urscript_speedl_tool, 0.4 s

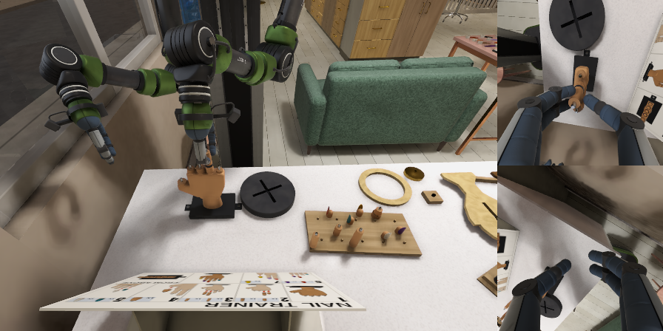R -393 411 483, 12 98 -17, -55 21 81, 25, tips 0 -22 146, 12 21 147, -12 21 147. L -111 370 425, -1 99 12, 0 12 -99, 13, tips 0 14 143, 12 -15 145, -12 -18 146. Camera 584, -2 69 72, 100 3 0

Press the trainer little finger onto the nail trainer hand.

speedl(in_tool([0.000, 0.000, 0.000, 0.00, 0.00, 0.00]), a=5) # right
rq_move(203) # right
set_thumb([0.000, 0.000, 0.000]) # right
set_index([0.000, 0.000, 0.000]) # right
set_middle([0.000, 0.000, 0.000]) # right
speedl(in_tool([-0.002, 0.000, -0.029, -0.02, 0.00, 0.00]), a=5) # left
rq_move(206) # left
set_thumb([0.000, 0.010, 0.005]) # left
set_index([0.000, -0.001, 0.003]) # left
set_middle([0.000, -0.001, 0.003]) # left
